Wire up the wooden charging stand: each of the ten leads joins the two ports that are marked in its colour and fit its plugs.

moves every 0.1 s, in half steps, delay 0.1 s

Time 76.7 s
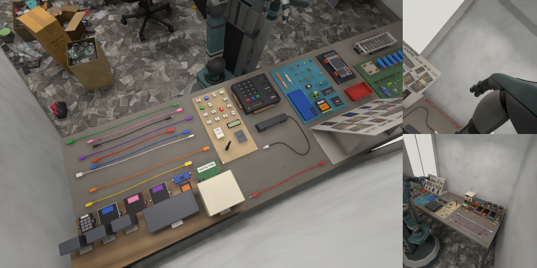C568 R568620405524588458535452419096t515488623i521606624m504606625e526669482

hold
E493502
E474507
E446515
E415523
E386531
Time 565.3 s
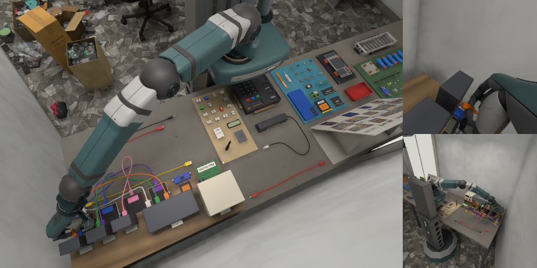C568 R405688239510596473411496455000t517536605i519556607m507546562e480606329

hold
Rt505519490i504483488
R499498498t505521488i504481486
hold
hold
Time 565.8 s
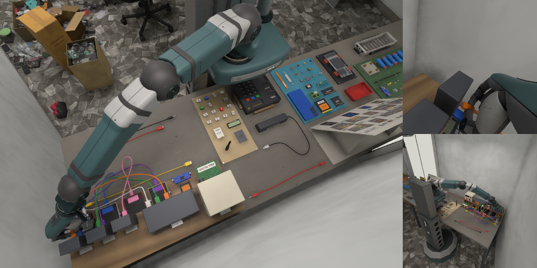C568 R405688239510596473411496455000t517536605i519556607m507546562e480607329

R500498497497502500500
R503498498
R505496496496502498500
R505496496496504498500
R505496496496504498500
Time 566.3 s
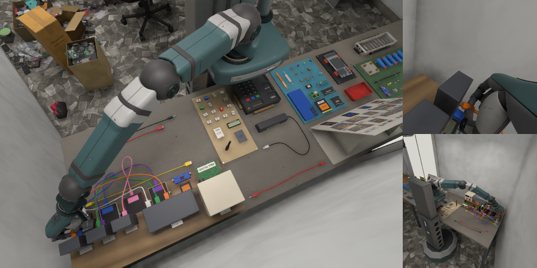C568 R405688239510595470410496457000t517536605i519556607m507546562e480606329

R506496495497502500500
hold
hold
R506494495497500500500
R508494494497502500500
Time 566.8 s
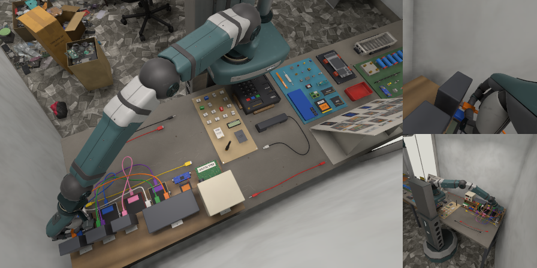C568 R405688239510594469409496459000t517536605i519556607m507546562e480605329

R508494494497502500500
R509494496
R509494496498500501500
R508494494497500500500
hold
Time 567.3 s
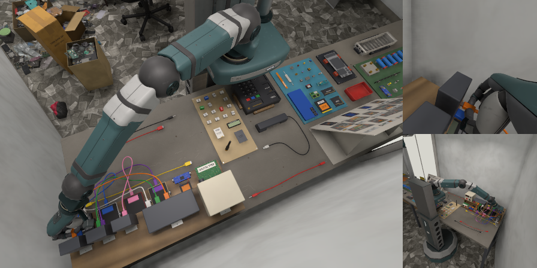C568 R406688239510594466408496461000t517537605i519557608m507546562e481603329

hold
R508494494
R510492493498500501500
hold
R511492492t504519487
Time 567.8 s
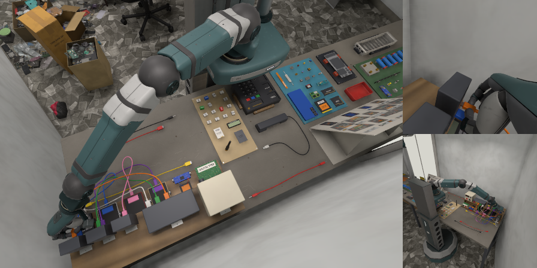C568 R406688239510593465408496462000t516537605i519557608m507546562e481603329

hold
R513492490
R511492492
hold
hold
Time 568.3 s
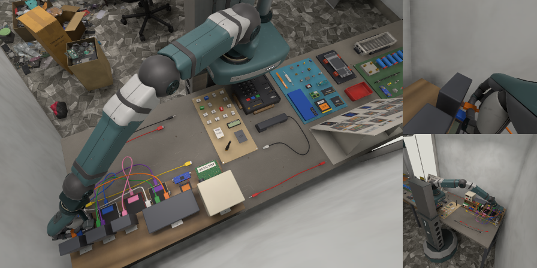C568 R406687238510593465408496462000t515538605i519557608m507546562e481603329

R510494493497502500500
R510494493494504499500
R508494494494504499500
R507494492494504499500
R507494492493504500500
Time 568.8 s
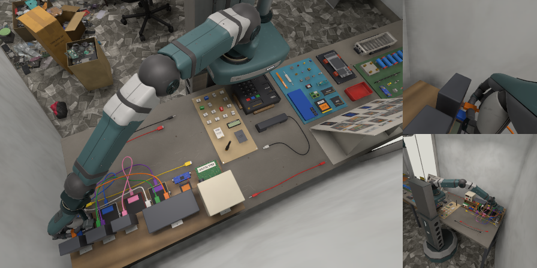C568 R406687238511592461406496466000t514538605i519557608m507546562e481602329

R507494492493504500500
R507492492494504499500
R507492492494504499500
hold
hold
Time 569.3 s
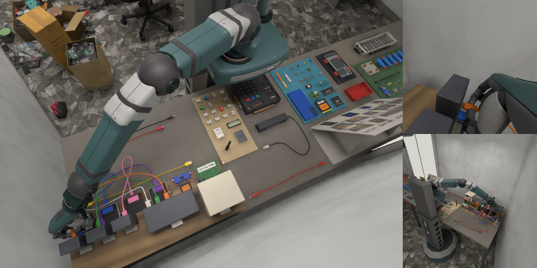C568 R406687238510589456405496470000t514538605i519557608m507546562e481601329

R505494494498500501500
hold
R505494496
hold
hold
R503494498
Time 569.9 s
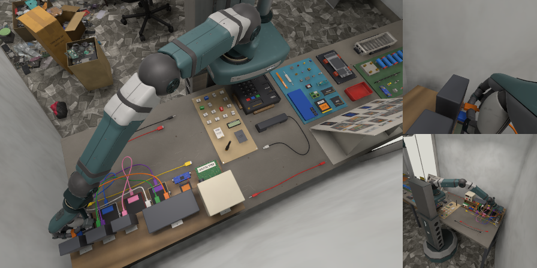C568 R406687238510589456405496470000t513538605i519557608m507546562e481601329

hold
hold
R503496498
R502498499
hold
R500496500500500500500
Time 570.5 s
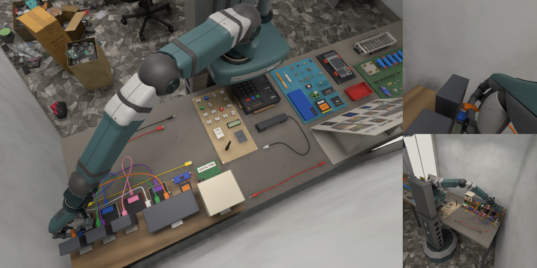C568 R406688238510589456405496470000t514538605i519557608m507546562e481602329

hold
hold
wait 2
R500496500
hold
R498496501
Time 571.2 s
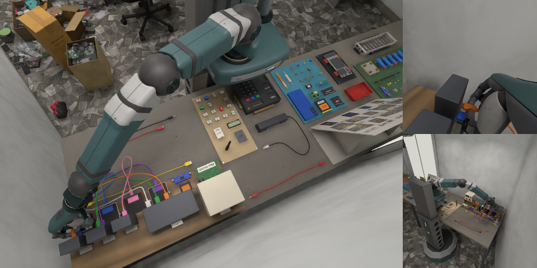C568 R406688238510589456405496471000t515537605i519557608m507546562e481602329

hold
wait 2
R502496499
hold
hold
R502496496
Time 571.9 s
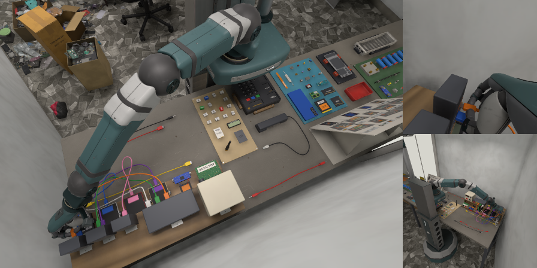C568 R405688238509589456405496471000t514537605i519556608m507546562e481602329

R504496495
hold
R505496496494504499500
R506496498490508497500
R504494499489510496500
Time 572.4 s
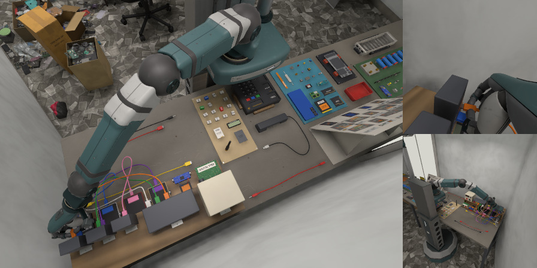C568 R406688238509588454404496473000t514537605i519557608m507546562e481601329

R504494499489510496500
R506494498488508497500
R506494498489508498500
hold
R504492499497502500500
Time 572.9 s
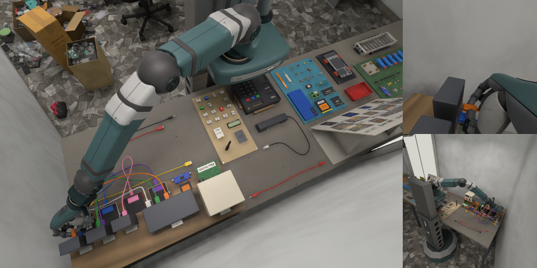C568 R406688238508583445402497481000t513538605i519557608m507546562e481600330

hold
hold
R506492498503498498500
R506492498506498495500
R506492498508498494500
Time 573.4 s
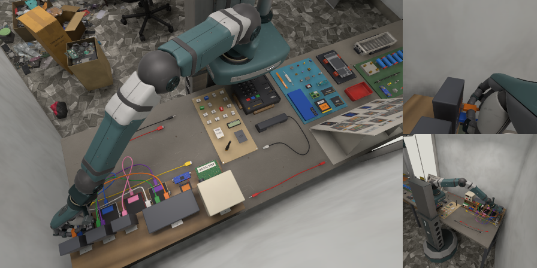C568 R406687238510584446402499481000t513538605i519557608m507546562e481600330

R506490498508498494500
R508490497508498494500
R508492497506498495500
R509492496
R508492494502500499500
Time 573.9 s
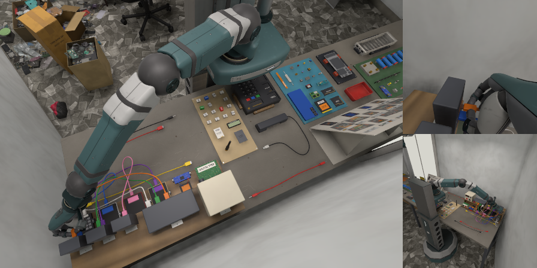C568 R406687238515587452402506480000t513538605i519557608m507546562e481602329

hold
hold
hold
hold
hold
R506494498
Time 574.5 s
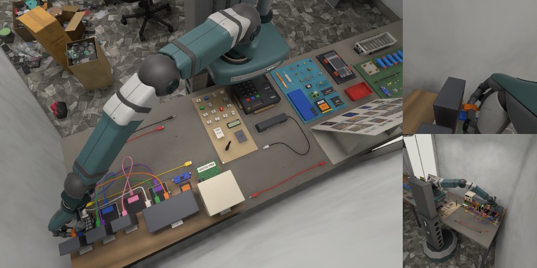C568 R406687238515587453402507480000t513538605i519557608m507546562e481602329

R504494499
R502496499
R502496499
R501496502
R501496502
hold
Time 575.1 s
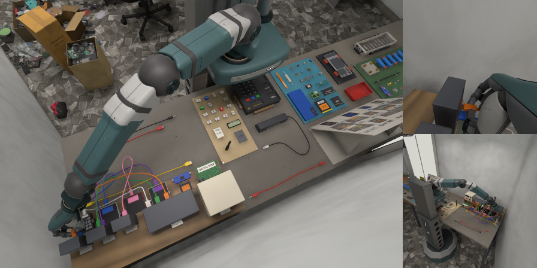C568 R406687238515587453402506480000t514538605i519557608m507546562e481602329

hold
R501494502
R500494503
R498494504500502500500
R501496502
R502502499500500500500t505516491i503483489
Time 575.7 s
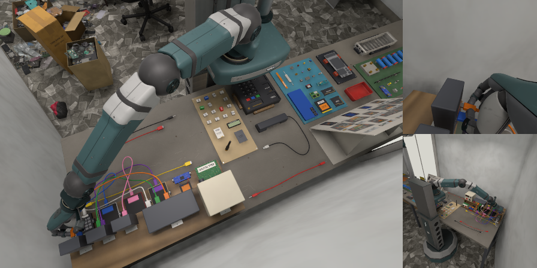C568 R406686239515587452402506481000t515537604i519557608m507546562e480602330

Rt505512493i502486492m500500499
Rt505508496i502490495
Rt504508496i501490495
Ri500490494
R500500500
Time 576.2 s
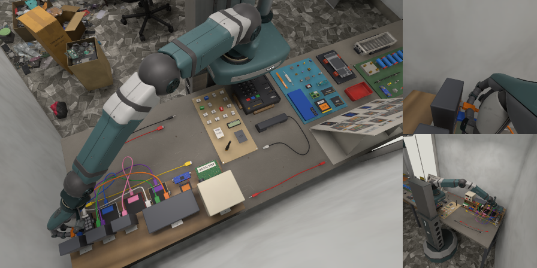C568 R406686238515587452402506481000t516536605i520557609m507546561e480602329

hold
hold
R500500503504494505500
R498502504506488511500
R497502502508484514500m500500501
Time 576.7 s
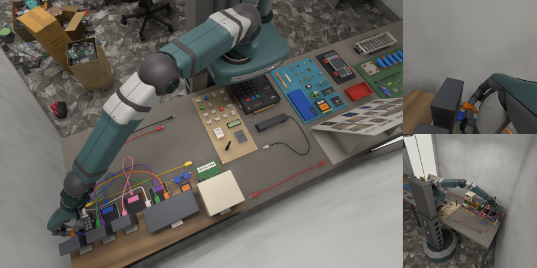C568 R406687239514588454403504478000t517536605i518557608m507546561e480602330

R498504501509482516500
R500504500509482516500
R502502499508484514500
hold
R500500497
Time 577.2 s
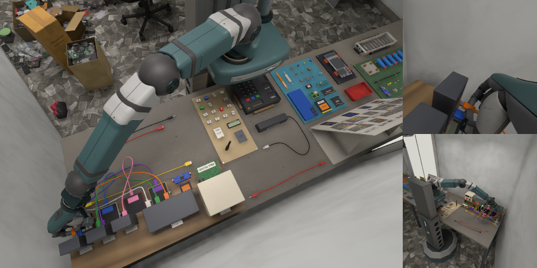C568 R405688239508593463407493463000t517536605i518557608m507546562e480602329

hold
hold
hold
R502500499t501509496
hold
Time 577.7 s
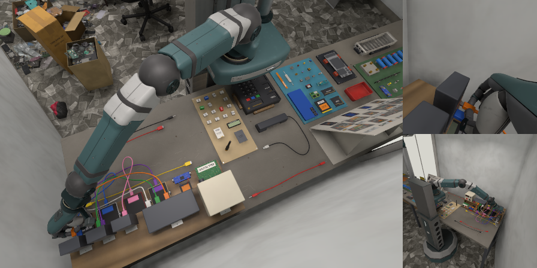C568 R405688239508592463407493463000t517536605i518557608m507546562e480602329

R502500499
R503500498501498502500
R502500496
hold
R502500496t502511495i503487492
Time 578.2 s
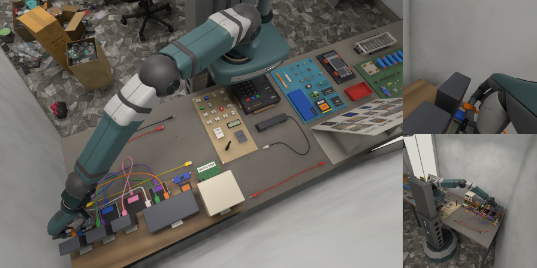C568 R405688238508593463408493462000t516536605i518557608m507546562e481603329

Rt502513493i503485490
Rt503515492i504484489
R502500499t503517490i504482487
Rt504519489i504480486
Ri505479485
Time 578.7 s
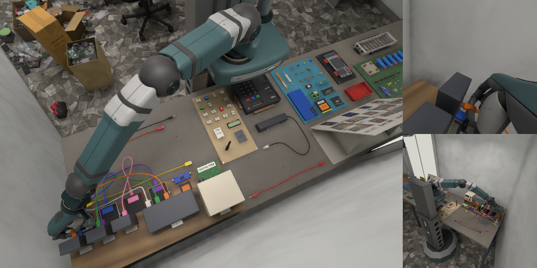C568 R406688238508593463408493462000t514537604i519556608m507546562e481603329

Rt505517491i504481487
Rt506519489i504480485
hold
R500500500497502500500
R500500500493506498500
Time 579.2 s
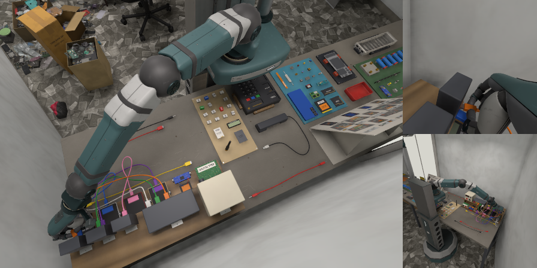C568 R406688238508592462407493463000t513537604i519556608m507546562e481603329

R501500502489510496500
R501502502489510496500
R498502501489510496500
R498500501488510497500t506515492i503483488
R498500501492506499500t505512495i502486491m500500499
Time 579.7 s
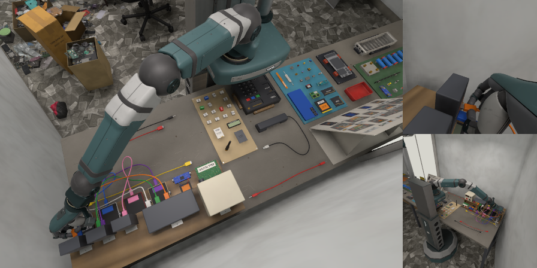C568 R406688238508588452404493472000t513537604i519556608m507546562e481601329

Rt505508497i502490494
Rt504507497i501490494
Rt504508497
hold
hold
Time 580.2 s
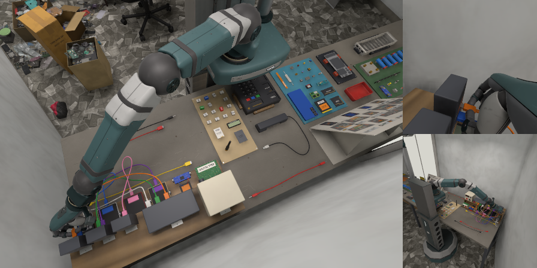C568 R406688238507587451404493473000t514536605i519556608m507546561e481601329

hold
hold
hold
R499500498m500500501
hold
Rt503511495
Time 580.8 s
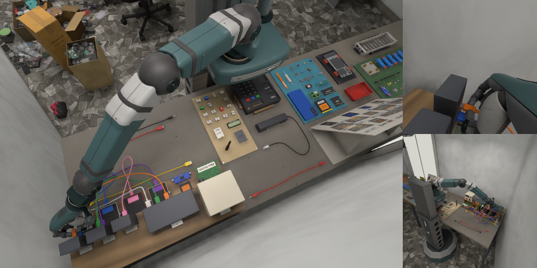C568 R405688238507587451404493473000t514536605i519556608m507546562e481601329

R499498498t504513493i503487492
Rt504515492i503485491
R500500497t505517491i504484489
Rt505519489i504482487
Rt506521488i504481486
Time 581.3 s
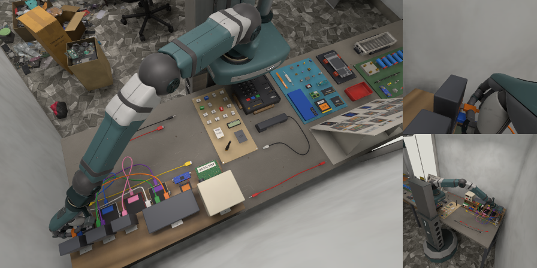C568 R405688238507587451404493473000t513536605i519556608m507546562e481602329

Rt506520488
Ri504480485
hold
R500500500499502498500
R500500500499504496500
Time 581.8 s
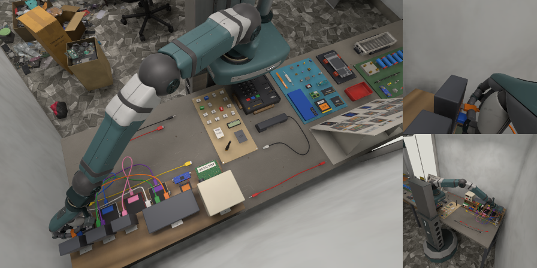C568 R405688237507587451404493473000t513537604i519556608m507546562e481602329

R500500500501504492500
R500500500501506492500
R500500500500506490500
R500500500500506490500
R500500500501506492500
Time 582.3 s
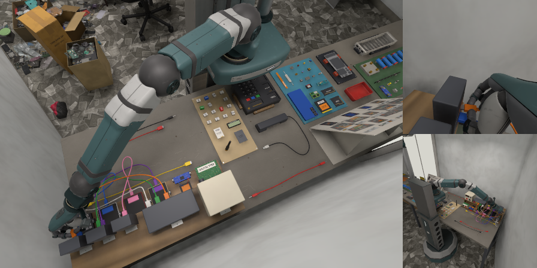C568 R405688237511586451402500478000t512538604i519556608m507546562e481603329

R500500500501504494500
hold
hold
Rt508517491i504482487
R502500499t507513494i502485490m500500498
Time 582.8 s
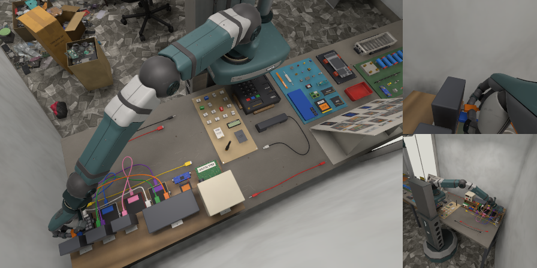C568 R406688237513586451402504480000t512538604i519556608m507546562e480604329

R503500500t507509496i502489493
R503500500m500500499
R504500499t506512494i502486491m500500501
R504498499t506515492i503484489
Rt506517491i504483488
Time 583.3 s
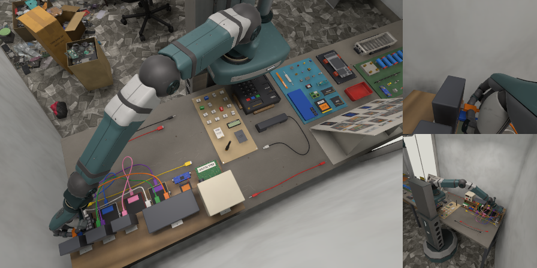C568 R406688238513586450402504481000t514537604i519556608m507546562e481603329

R503498498t506519489i503481486
Rt507520489i504480485
hold
Rt507519489
hold
